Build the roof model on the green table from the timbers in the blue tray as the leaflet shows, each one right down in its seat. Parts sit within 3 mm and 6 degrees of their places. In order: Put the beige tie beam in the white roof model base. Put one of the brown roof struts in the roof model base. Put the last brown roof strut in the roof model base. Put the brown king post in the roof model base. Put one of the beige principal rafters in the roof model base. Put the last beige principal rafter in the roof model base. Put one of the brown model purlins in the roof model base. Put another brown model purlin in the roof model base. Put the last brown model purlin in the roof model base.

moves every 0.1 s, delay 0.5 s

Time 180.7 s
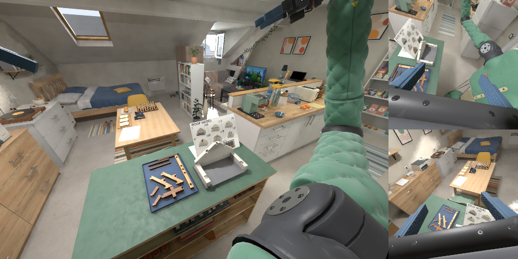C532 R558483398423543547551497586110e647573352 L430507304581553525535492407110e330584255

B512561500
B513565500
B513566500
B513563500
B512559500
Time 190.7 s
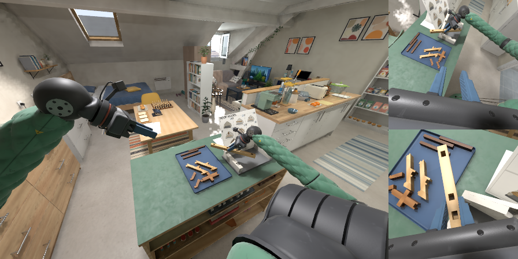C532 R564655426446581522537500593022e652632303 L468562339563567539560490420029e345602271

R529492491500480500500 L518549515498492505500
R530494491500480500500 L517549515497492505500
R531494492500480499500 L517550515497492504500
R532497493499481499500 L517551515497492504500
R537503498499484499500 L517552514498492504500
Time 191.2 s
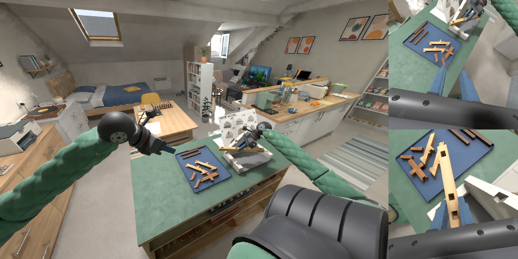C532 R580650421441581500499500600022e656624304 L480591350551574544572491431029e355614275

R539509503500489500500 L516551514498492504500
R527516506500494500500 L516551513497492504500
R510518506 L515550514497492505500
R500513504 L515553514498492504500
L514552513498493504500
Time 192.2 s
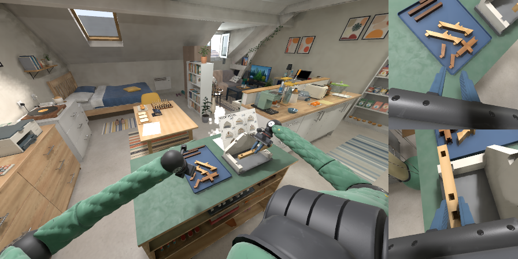C532 R604657420446581475458501591022e658616309 L496645366526584547589497455029e377634280

hold
hold
hold
hold
hold
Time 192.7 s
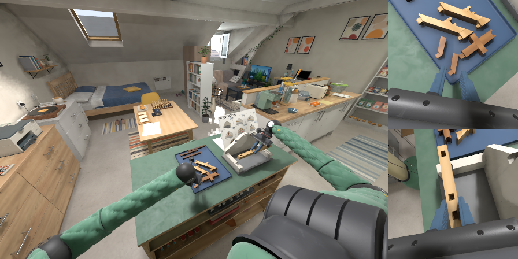C532 R604657420447581475459501591022e658616309 L502668372520587546592500461029e385641280

L499498498
L499497497
hold
hold
hold
R500506498506500504500
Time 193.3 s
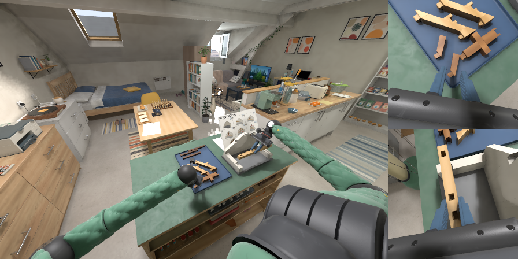C532 R604657420447581475459501591022e658616309 L502671373519587546592500462029e386642280

R499513497512500507500
R499517496514501509500
R499513497512501508500
R499512498507500505500
R498509500503500502500
R498506500
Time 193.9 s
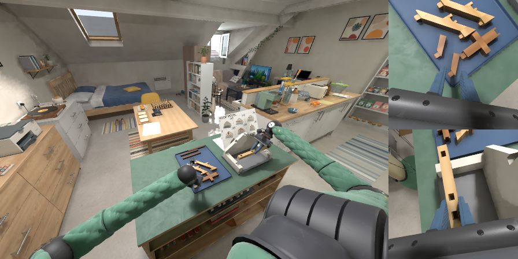C532 R604659420444580479459495591022e658618308 L502671372519587546592500462029e386642280

R499504499
R500503499
R501503499
R502502499501500500500
R504501500
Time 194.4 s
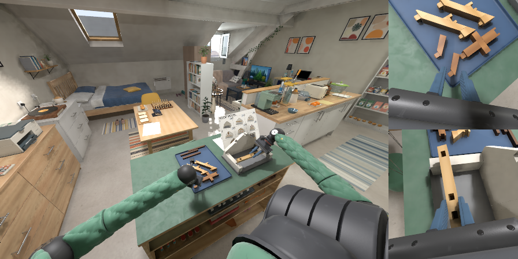C532 R603666420437577491461478589022e654629299 L502671373519587546592500462029e386642280

R503501500501500498500
R502502499
R502501499501500498500
R502501498501500498500
R502500497
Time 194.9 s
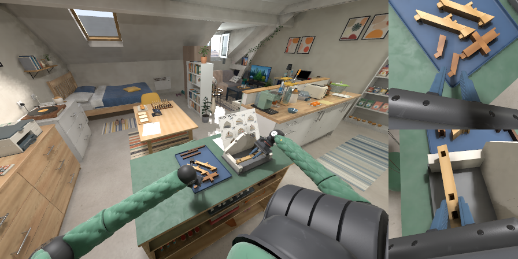C532 R604668421437577491461477589022e654629299 L502671373519587546592500462029e386642280

R502498496
R502498497498501499500
R501499497496500498500
R501501498492500496500
R500503499489500494500
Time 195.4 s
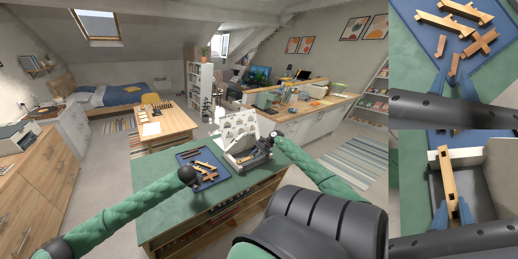C532 R605670421439579492459478589022e655629299 L502671373519587546592500462029e386642280

R500504499487500494500
R500504500489500494500
R500501499493500496500
hold
hold
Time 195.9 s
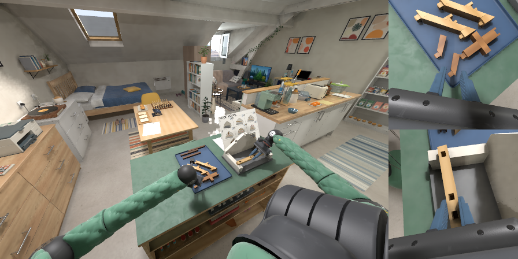C532 R605671420441580486459485590022e655627301 L502671373519587546592500462029e386642280

L503512502
L506525506500500499500
L506529507
L504524505
L503517503
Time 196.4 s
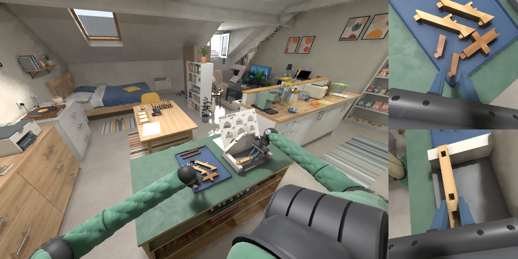C532 R604672421446581475458500591022e656621309 L502671372519587546592500462029e386642280

L502512502
L501505501
hold
hold
R500499499500500499510 L500498498501500500471
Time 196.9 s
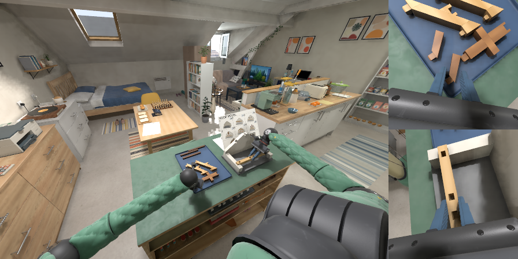C532 R604672421446581475458500591022e656621309 L504682376519587546592500462029e389646279

hold
hold
hold
hold
hold
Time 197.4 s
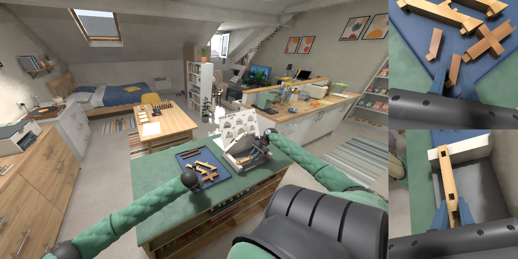C532 R604672421446581475458500591022e656621309 L505685376520587546592500462029e391647278

R505489501 L499487499
R511479503 L500475499
R515469505e500492510 L502463501501503498500
R514464505500501501500e500491510 L504459502503506496500
R504462500500502503500 L504461504505509493500
R492465494499503505500 L506469504507512490500
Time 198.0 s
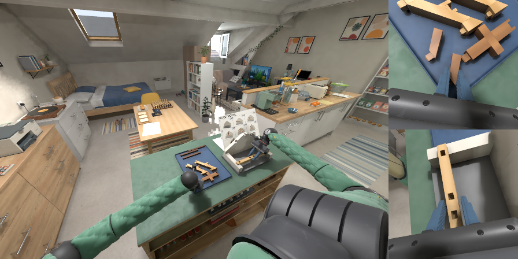C532 R604672421447581475458500591032e656620309 L505685376519586547592500462015e390647278

R483469489498504506500e506491499 L507475505508514489500
R480470488498504507500e507488499 L508475507509514489500
R477472487498505507500e503497496 L511475508509514488500
R474476485498506508500e497510494 L511476509508514488500
R472480485498505508500e496513494 L511479509508514489500
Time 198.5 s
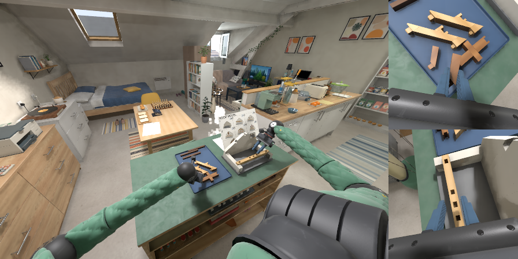C532 R609657423444580477460499592032e657617310 L506668378530582548588496453015e387642281

R471482484498505509500 L511479510508514489500
R469482484498505509500 L512480510508514489500
R469483484498506509500 L513480510509514489500
R469484484498505508500 L514482511509514489500
R469486484498505508500 L514483512508514489500
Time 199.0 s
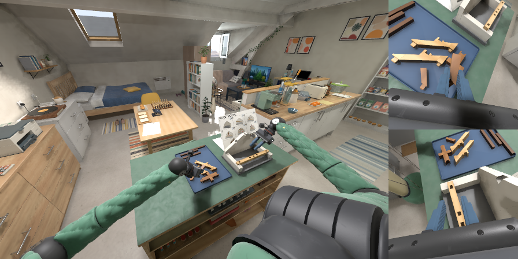C532 R596643416432571480469498595032e659618304 L512655383559565547570488430015e381639280

R467487484498505509500 L516484512508514489500
R468489485497506509500 L517486511508514489500
R467489484497506509500 L518489511508514489500
R467491485498505508500 L518490511509514489500
R468493486499504507500 L519492509509514489500
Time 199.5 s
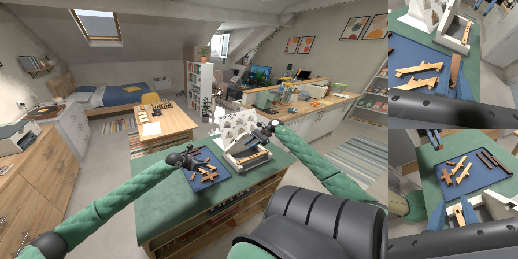C532 R582636410422561484478497597032e657625299 L519646388579548539550487414015e381636282

R470496488499504506500 L520494508508513489500
R472498490499503505500e493510499 L524499507507512490500
R475500491499502504500 L525502506507510491500
R484499494 L518502502504506495500
R494498497500501501500
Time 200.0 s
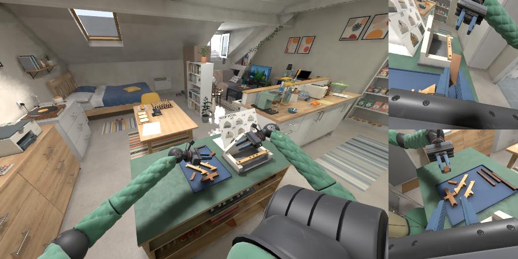C532 R565632403413548490488499599032e652635292 L527641395594526522525493403015e394642285

hold
R499498497
hold
hold
R501500499 L501499499
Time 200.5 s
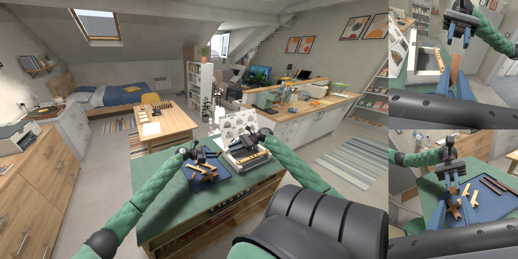C532 R553631400410542493492500600032e648640290 L537642398599511508508500400015e415650287

R501500499 L501499499
hold
hold
hold
R486504497
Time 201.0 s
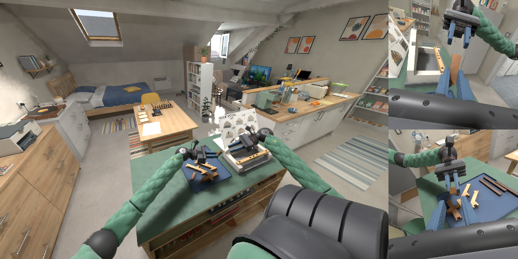C532 R554631399410542493492500600032e649640290 L537642398599512508508500400015e415650287

R474510497499500500500 L500498499
R470512496
R475511497
R481507497
R488504497
R494501497
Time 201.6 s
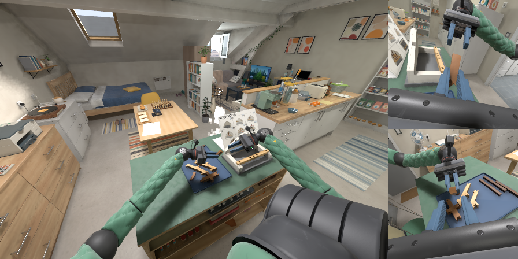C532 R552633399410542493492500600032e648641290 L537642398599512508508500400015e415649287

R498499498
hold
R499498498500500500469
hold
hold
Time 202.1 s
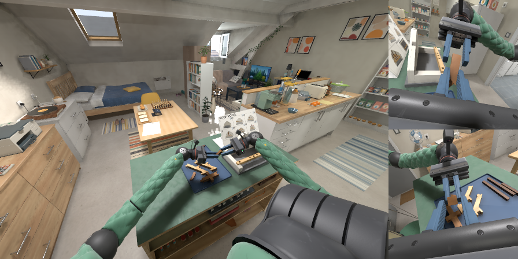C532 R541638399410542492492501600032e646643293 L538642398599512508508500400015e415649287

hold
hold
hold
hold
hold
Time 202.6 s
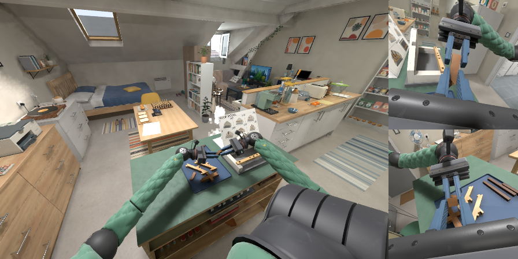C532 R540638399410542492492501600017e646643293 L538642398599512508508500400015e415649287

L500498499500500500510
L500498499500500500509
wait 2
R507499499 L494498498
R518500500 L484497497
R531500503499501500500 L474496495500499500500
R542497506497502499500 L467496493499497502500
R548495507494506498500 L466499493497494505500
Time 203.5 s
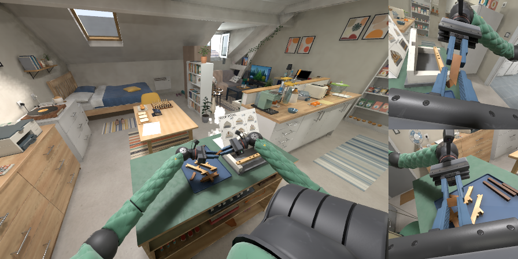C532 R540638398410542492492501600017e646643293 L538642398599512508508500400024e415649287

R544495506489510497500 L475503493494490508500
R540496506486513497500 L482507493493488510505
R538496506486514497500 L484508494492487510500
R537497505486514497500 L485509494492486511500
R537498505485514497500 L485510494492486511500
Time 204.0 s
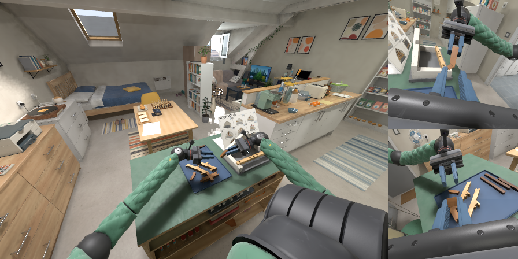C532 R552639400410542493494503600017e648642289 L528641397599513510510500400024e408650284

R537499505485514497500 L485510493493486511500
R538500505485514496500 L484511493492486511500
R538499505486514496500 L485511493492486511500
R538499506486514497500 L485511493492486511500
R538501506486514497500 L486512492492486511500
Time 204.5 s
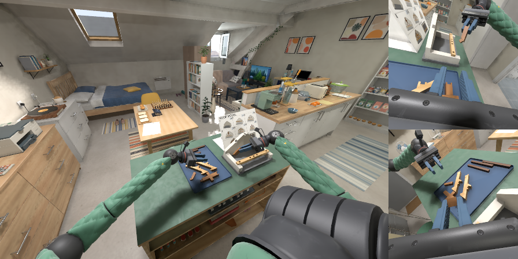C532 R573637404411546502515525596017e654636282 L518645395591531527531491405029e388641282

R537502506486514497500 L487512492492486511500
R537502507486514496500 L486513492492486511500
R536504508485513496500e511478506 L486513493492486511500e505498505
R536505509485514497500e510477509 L486513493492486511500e507497507
R535508510486514497500 L487513493492486511500e509498508
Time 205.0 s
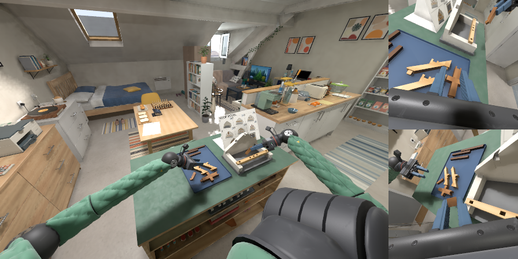C532 R593638407416552511539547579017e660628277 L511651392574552542555487418029e375628284

R534513515487513497500 L487514493492486511500e511499509
R534520522489511497500 L488514493492486511500
R524525526492508498500 L489516494492486511500
R507527527 L490521495493487510500
R495523525 L492518497495490508500
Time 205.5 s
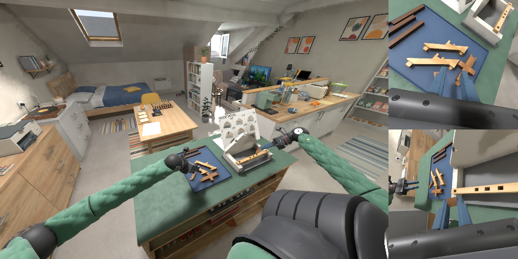C532 R612641412422560516559562552017e665619277 L503659389551570549576490436029e375628285

R491517520 L495509497497495504500
R493508512
R496502504
L500498498
hold
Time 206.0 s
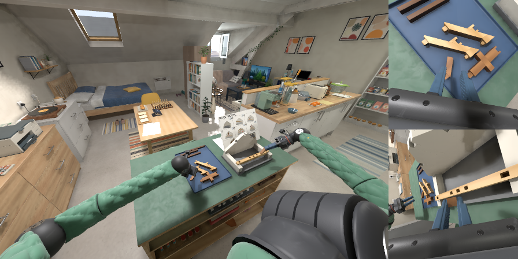C532 R625652423427565518567567531017e666614286 L497668387525584548590498457029e380628288

hold
hold
hold
R498497499
hold
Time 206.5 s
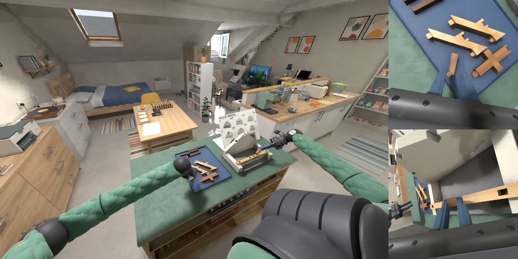C532 R622657429427566518568567531017e665614292 L496671386520586547592500461029e381628288

hold
hold
R500499498
R500501498
R500502497
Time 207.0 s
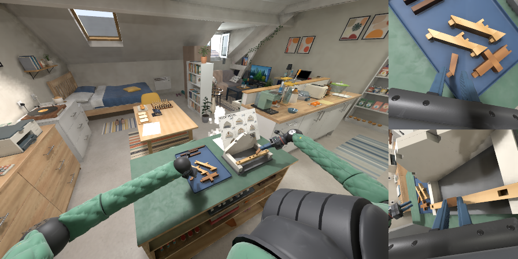C532 R622657429427566518568567531017e664614292 L496671386520586547592500461029e381628288

R501503497
R501504497
R500504498
R500503498
R500503498
R499505498
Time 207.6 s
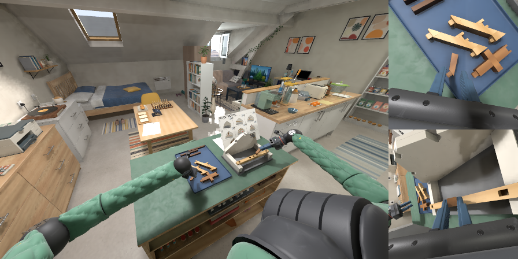C532 R622658429427566518568567531017e664614292 L496671386520586547592500461029e381628288

R499504499
R499504499
R500504498
R500502498
R500501498
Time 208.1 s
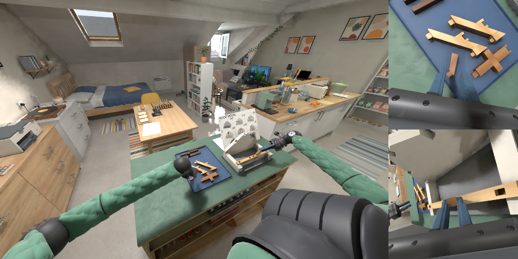C532 R622661429427566518568567531017e664615292 L496671386520586547592500461029e381628288

hold
hold
L502512503
L504525506
L504529507499500500500
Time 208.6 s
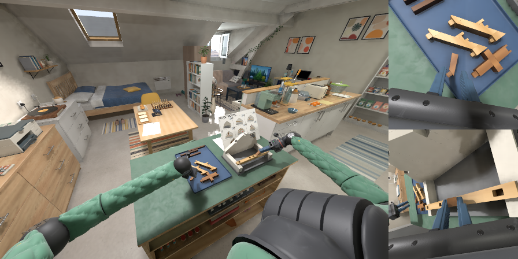C532 R622663429427565518567567531017e664616292 L496671387520586547592500461029e381628288

L504523506
L502516504
L501511502
L500505500
hold
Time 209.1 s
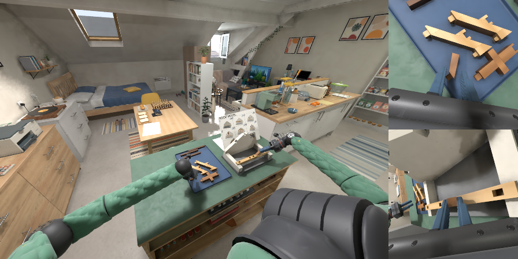C532 R623663429426565518567567531017e664616292 L497678388520586546592500461029e383630288

hold
R499501498500501499510 L500498499500500501471
R499501498500501499509
L500498499
hold
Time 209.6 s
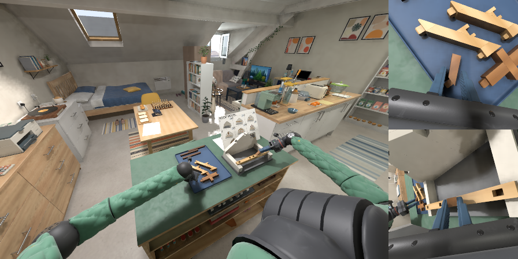C532 R622663429426565518567567531017e663616292 L498685390520587546592500461029e387634288

hold
hold
R500498498
hold
hold
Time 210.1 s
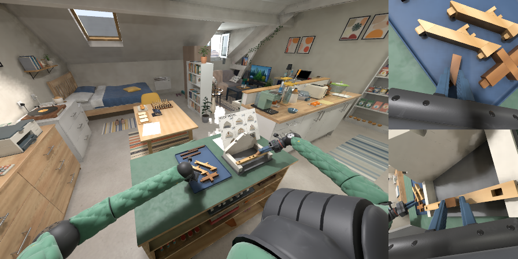C532 R622664429427566519568567530026e663616292 L498685390519587546592500461015e387633288

hold
hold
hold
R500497497 L499498498
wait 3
R507492497 L500488499
R515484495 L500476499501500499500
